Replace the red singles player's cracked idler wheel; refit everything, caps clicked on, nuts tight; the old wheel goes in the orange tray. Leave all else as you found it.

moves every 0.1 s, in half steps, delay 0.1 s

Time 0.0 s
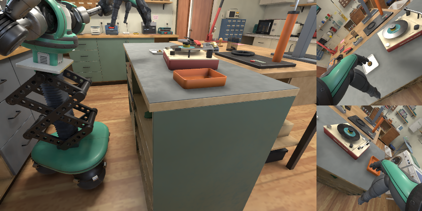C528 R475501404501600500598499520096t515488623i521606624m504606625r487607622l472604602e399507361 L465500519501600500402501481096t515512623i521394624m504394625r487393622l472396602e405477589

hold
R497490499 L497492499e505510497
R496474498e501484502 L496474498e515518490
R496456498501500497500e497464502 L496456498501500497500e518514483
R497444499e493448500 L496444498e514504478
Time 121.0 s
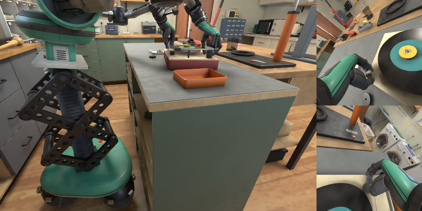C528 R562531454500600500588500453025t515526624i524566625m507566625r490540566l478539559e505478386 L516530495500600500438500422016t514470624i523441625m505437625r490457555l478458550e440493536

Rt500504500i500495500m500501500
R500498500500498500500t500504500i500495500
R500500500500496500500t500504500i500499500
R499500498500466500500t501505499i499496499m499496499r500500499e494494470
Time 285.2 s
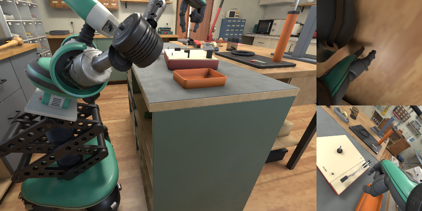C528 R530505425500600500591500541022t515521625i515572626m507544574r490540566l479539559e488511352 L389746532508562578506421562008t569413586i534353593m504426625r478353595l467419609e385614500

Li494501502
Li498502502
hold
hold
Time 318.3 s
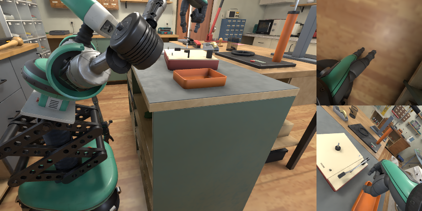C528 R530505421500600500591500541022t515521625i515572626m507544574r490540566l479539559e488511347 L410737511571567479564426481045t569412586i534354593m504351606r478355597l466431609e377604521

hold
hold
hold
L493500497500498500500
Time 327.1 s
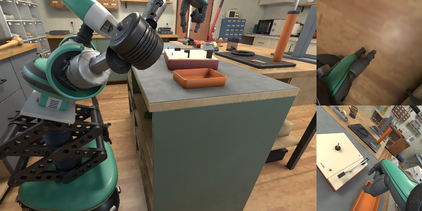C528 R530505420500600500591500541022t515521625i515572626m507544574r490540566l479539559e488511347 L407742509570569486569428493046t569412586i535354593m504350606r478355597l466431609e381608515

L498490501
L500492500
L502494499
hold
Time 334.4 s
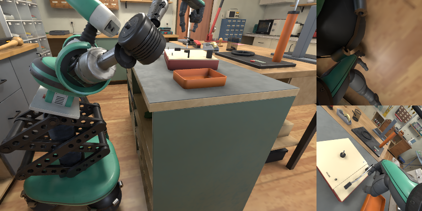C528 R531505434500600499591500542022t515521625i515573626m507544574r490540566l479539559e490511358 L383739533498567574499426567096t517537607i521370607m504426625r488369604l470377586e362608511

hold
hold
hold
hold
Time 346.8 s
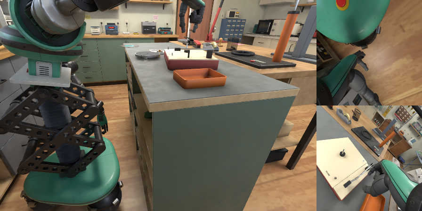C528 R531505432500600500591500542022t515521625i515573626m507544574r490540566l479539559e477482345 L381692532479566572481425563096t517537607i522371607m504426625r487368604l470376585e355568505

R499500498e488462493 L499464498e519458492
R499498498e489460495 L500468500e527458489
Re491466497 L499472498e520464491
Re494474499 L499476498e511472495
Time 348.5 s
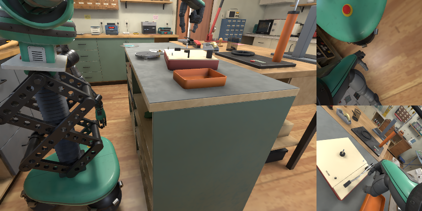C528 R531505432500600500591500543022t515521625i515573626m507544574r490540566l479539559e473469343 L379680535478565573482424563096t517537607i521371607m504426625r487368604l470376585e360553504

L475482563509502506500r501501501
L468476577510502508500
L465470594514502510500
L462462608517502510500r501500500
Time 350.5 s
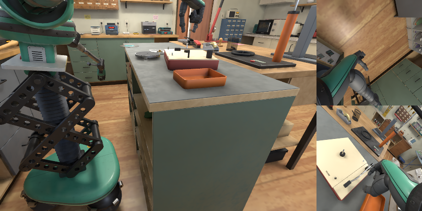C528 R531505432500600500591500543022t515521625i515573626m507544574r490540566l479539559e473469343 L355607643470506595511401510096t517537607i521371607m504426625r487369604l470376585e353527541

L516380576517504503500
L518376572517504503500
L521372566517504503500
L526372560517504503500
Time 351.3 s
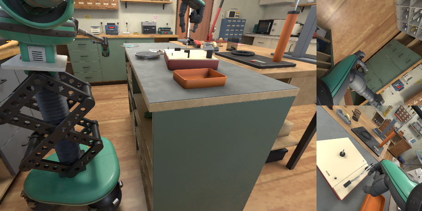C528 R531505432500600500591500543022t515521625i515573626m507544574r490540566l479539559e473469343 L367550670477482596515402485096t517537607i521371607m504426625r487369604l470376585e350506552

L546368524516510501500
L550366517516510501500r501500499
L554368509516512501500
L559370501514514503500
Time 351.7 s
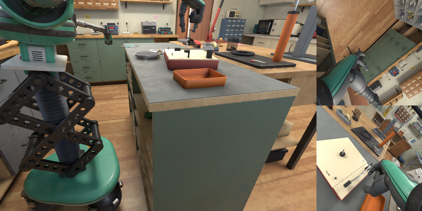C528 R531505432500600500591500542022t515521625i515573626m507544574r490540566l479539559e473469343 L376525674483473595515404475096t517537607i521371607m504426625r487369604l470376585e349499554

L565374489514518503500
L572378478513520501500r500500501
L578386466513520501500
L583392458511522502500r500501501
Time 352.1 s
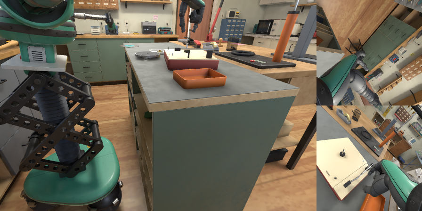C528 R531505432500600500591500543022t515521625i515573626m507544574r490540566l479539559e473469343 L391499671496464593512407465096t517537607i521371607m504426625r487368604l470376585e346491554

L589406446511526505500r501501500
L596420435511528505500
L599436425508530504500
L602450418506532505500
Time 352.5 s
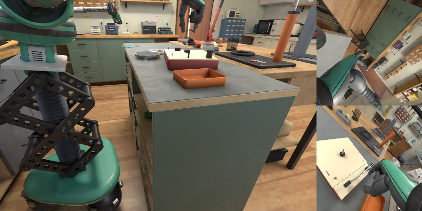C528 R531505432500600500591500543022t515521625i515573626m507544574r490540566l479539559e473469343 L411480658514457589507410456096t517537607i521371607m504426625r487369604l470376585e343485554

L604464412506534505500
L604478407503536505500
L600492402501536504500
L598500399501536504500
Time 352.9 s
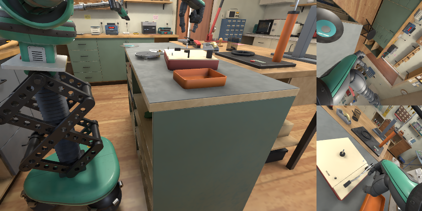C528 R531505432500600500591500543022t515521625i515573626m507544574r490540566l479539559e473469343 L435473636539456581498412453096t517537607i521371607m504426625r487369604l470376585e343483554

L596510396501536504500
L592516394499536506500
L590522390499538506500
L586522388499538506500
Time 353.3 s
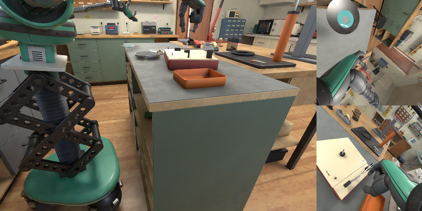C528 R531505432500600500591500543022t515521625i515573626m507544574r490540566l479539559e473469343 L455476613560458568489411456096t517537607i521371607m504426625r487369604l470376585e346488555

L580524387498538504500i500499499
L576528385496536505500
L571532381496536505500
L567532379495538503500i499500500
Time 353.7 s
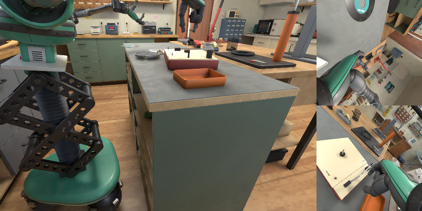C528 R531505432500600500591500542022t515521625i515573626m507544574r490540566l479539559e473469343 L472482588577462551481410461096t517537607i522370607m504426625r487369604l470376585e352496555

L562532378495538503500
L558532376495538503500
L551534373495538503500
L547534371493538505500
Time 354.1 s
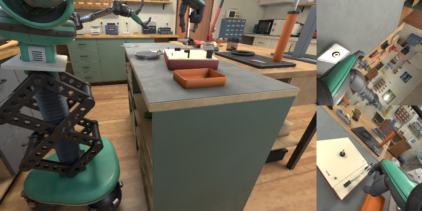C528 R531505432500600500591500542022t515521625i515573626m507544574r490540566l479539559e473469343 L484489561589466530474408471096t517537607i522370607m504426625r487369604l470376585e359503554

L541534368492538503500
L537534366492540503500
L530536366492540503500
L524534365492538503500
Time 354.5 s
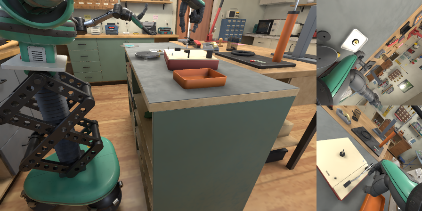C528 R531505432500600500591500542022t515521625i515573626m507544574r490540566l479539559e473469343 L492496536594468510470406482096t517537607i522370607m504426625r487369604l470376585e364509553

L518534364491538504500
L513532363491540504500e538534481
L506534363489540502500
L501534364488538503500
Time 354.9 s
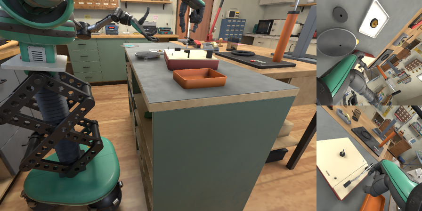C528 R531505432500600500591500542022t515521625i515573626m507544574r490540566l479539559e473469343 L495503507594470486470405497096t517537607i522370607m504426625r487369604l470376585e372515550

L496530370488536503500
L491526380491536504500
L488526394491532504500
L487522410492526503500e523522480
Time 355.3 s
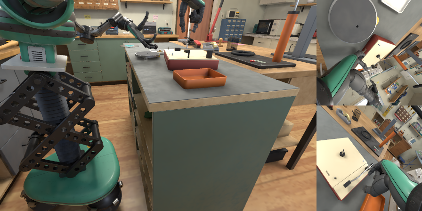C528 R531505432500600500591500543022t515521625i515573626m507544574r490540566l479539559e473469343 L494509479589470464473405512096t517537607i522370607m504426625r487369604l470376585e379521545

L487516424492522503500r501501501
L487512439494518502500
L491510455496514501500
L493508468497510499500r501500500
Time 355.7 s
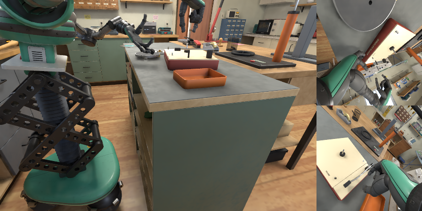C528 R531505432500600500591500543022t515521625i515573626m507544574r490540566l479539559e473469343 L491513463583469453477405521096t517537607i522370607m504426625r487370605l470376585e384526541

L496502483498506501500
hold
hold
L498500501
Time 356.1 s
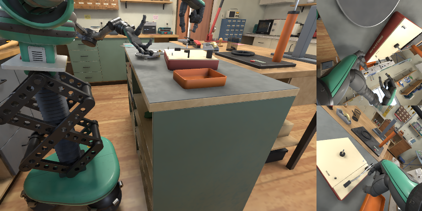C528 R531505432500600500591500543022t515521625i515573626m507544574r490540566l479539559e473469343 L490513461581469451478405523096t517537607i522370607m504426625r487369605l470376585e384526541

hold
Lr500499500
hold
hold
Lr501501500
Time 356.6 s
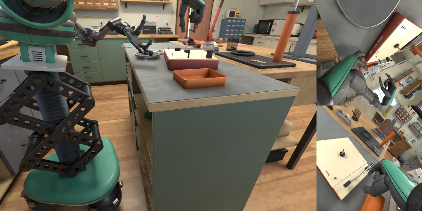C528 R531505432500600500591500543022t515521625i515573626m507544574r490540566l479539559e473469343 L490513461581469451478405523096t517537607i521370607m504426625r487368604l470376585e384526541

hold
hold
hold
hold
L497512499e497496502
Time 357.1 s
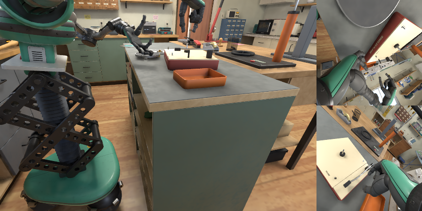C528 R531505432500600500591500542022t515521625i515573626m507544574r490540566l479539559e473469343 L490513461581469451478405523096t517537607i521370607m504426625r487369604l470376585e384526541

L497524499e495492506
L500530500e492496506
L500532500e493504500
L498528501
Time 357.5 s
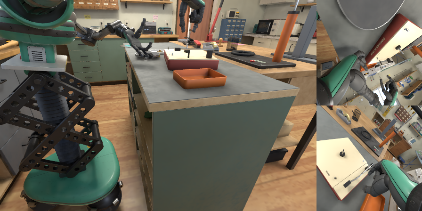C528 R531505432500600500591500542022t515521625i515573626m507544574r490540566l479539559e473469343 L490517461581469451478405523096t517537607i521370607m504426625r487369604l470376585e383525542

L498520501r500499500
L500514500i500501500
L500512500
L500510500r501501500
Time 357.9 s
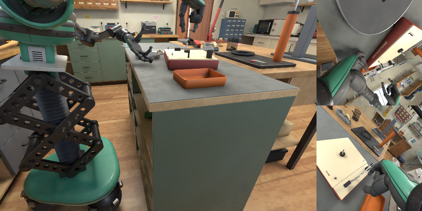C528 R531505432500600500591500543022t515521625i515573626m507544574r490540566l479539559e473469343 L490522461581469451478405523096t517537607i522371607m504426625r487368604l470376585e382526541

L500510500i499499500
hold
hold
hold
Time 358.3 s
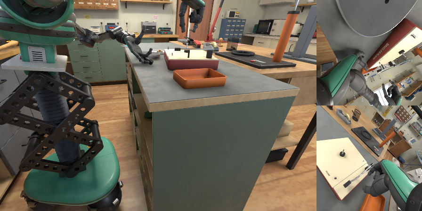C528 R531505432500600500591500543022t515521625i515573626m507544574r490540566l479539559e473469343 L490524461581469451478405523096t517537607i521370607m504426625r487369604l470376585e381526541

hold
hold
L498502501
hold
L498504501
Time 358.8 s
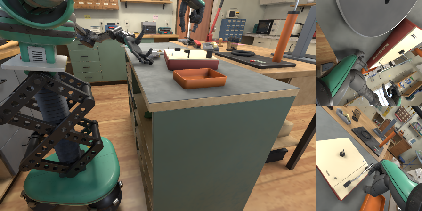C528 R531505432500600500591500543022t515521625i515573626m507544574r490540566l479539559e473469343 L490524461581469451478405523096t517537607i521370607m504426625r487369604l470376585e381526541

Le501494504
L498504501e502490506
Le503490508
hold
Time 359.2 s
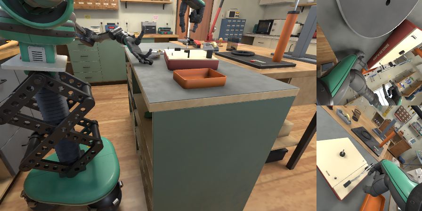C528 R531505432500600500591500543022t515521625i515573626m507544574r490540566l479539559e473469343 L489525461581469451478405523096t517537607i521370607m504426625r487370604l470376585e381525542

hold
L500500500
hold
hold
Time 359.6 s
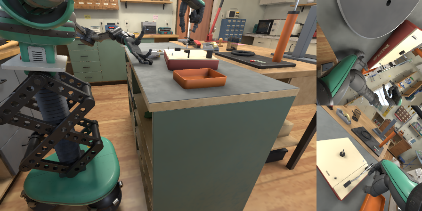C528 R531505432500600500591500543022t515521625i515573626m507544574r490540566l479539559e473469343 L489525461581469451478405523096t517537607i521370607m504426625r487370605l470376585e381525543

hold
L500502500
L498504501
L498504501
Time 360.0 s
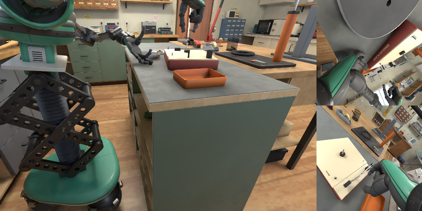C528 R531505432500600500591500543022t515521625i515573626m507544574r490540566l479539559e473469343 L489525461581469451478405523096t517537607i521371607m504426625r487370605l470376585e381525543

L498504501
hold
L498502501
hold
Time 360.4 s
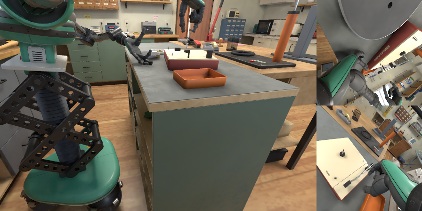C528 R531505432500600500591500543022t515521625i515573626m507544574r490540566l479539559e473469343 L489526461581469451478405523096t517537607i521370607m504426625r487370605l470376585e381525543

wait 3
Lr500499499
hold
hold
Li505508508r499500504
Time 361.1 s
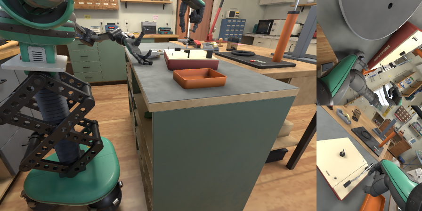C528 R531505432500600500591500543022t515521625i515573626m507544574r490540566l479539559e473469343 L489526461581469451478405523096t517537607i521370607m504426625r487370605l470376585e381525543

Li508508508r499505507
Li505508507r499505507
Li499501501r499499501
Li496496498
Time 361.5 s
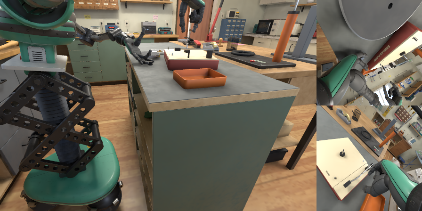C528 R531505432500600500591500543022t515521625i515573626m507544574r490540566l479539559e473469343 L489526461581469451478405523096t517537607i528378615m504426625r486373611l470376585e381525543

Li497494497
L500500500i499495497r500498500
hold
hold
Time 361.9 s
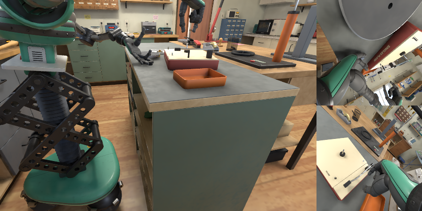C528 R531505432500600500591500543022t515521625i515573626m507544574r490540566l479539559e473469343 L489526461581469451478405523096t517537607i524372612m504426625r485369609l470376585e381525543

L498498501
L497496502
L493492505
L491490504
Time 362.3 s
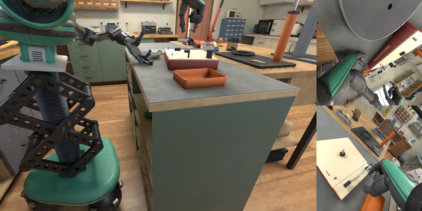C528 R531505432500600500591500543022t515521625i515573626m507544574r490540566l479539559e473469343 L488526462581469451478405523096t517537607i524371611m504426625r485368610l470376585e380525543

L489488505
L488486508
L486482512
L483474511
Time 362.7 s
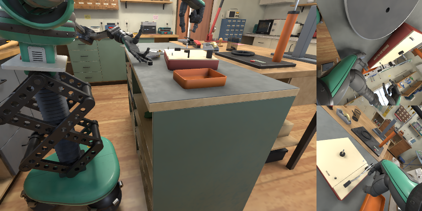C528 R531505432500600500591500543022t515521625i515573626m507544574r490540566l479539559e473469343 L486523463582469451478405523096t517537607i524371611m504426625r485368610l470376585e379523545

L485464510
L487456509500498500500
L497454509496496505500
L505456511489492512500
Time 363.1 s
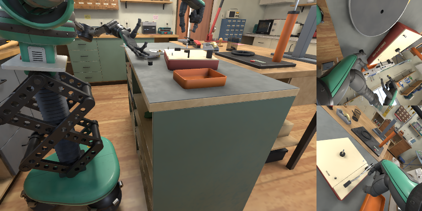C528 R531505432500600500591500543022t515521625i515573626m507544574r490540566l479539559e473469343 L483515465582470452478405523096t517537607i524371611m504426625r485368610l470376585e377519548

L518462519479484522500
L524466527469476533500
L526476535462468540500
L526486538462464543500
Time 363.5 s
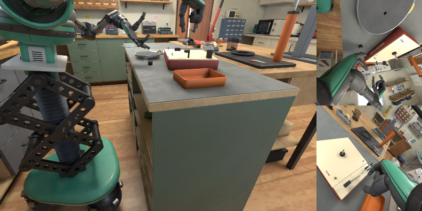C528 R531505432500600500591500542022t515521625i515573626m507544574r490540566l479539559e473469343 L488508472594482471495409540096t517537607i524371611m504426625r485368610l470376585e383516547

L524496539461460541500
L523502540459458540500
L518508541460456537500
L514510539460454537500
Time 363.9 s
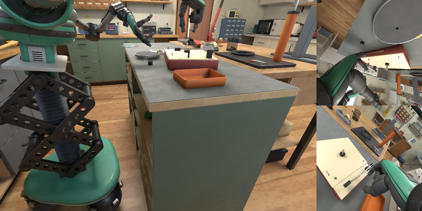C528 R531505432500600500591500543022t515521625i515573626m507544574r490540566l479539559e473469343 L493509480600504498504422562096t517537607i524371611m504426625r485368610l470376585e389517545

L510512539462452536500
L510512539462450533500
L507514539463448530500
L506514537463446528500
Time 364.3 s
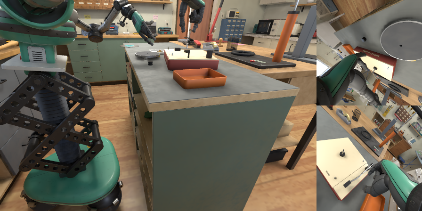C528 R531505432500600500591500543022t515521625i515573626m507544574r490540566l479539559e473469343 L495513490591532526497443582096t517537607i524371611m504426625r485368610l470376585e394518542

L503514537464446525500e521512478
L502512535465444524500
L501512533466442521500
L501510533466442518500
